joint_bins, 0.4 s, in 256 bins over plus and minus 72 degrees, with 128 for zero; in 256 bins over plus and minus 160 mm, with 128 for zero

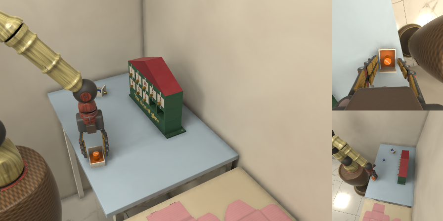R joints 32 -12 29 125 -1 37 89, 323 -186 51, 0 -1 -100, -85 52 0, 65. Torso joints 133. Base. Camera -149 -967 881, 61 54 -59, 67 -74 1

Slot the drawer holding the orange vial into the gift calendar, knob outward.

104 132 132 124 96 131 178 125 128 128 128 128
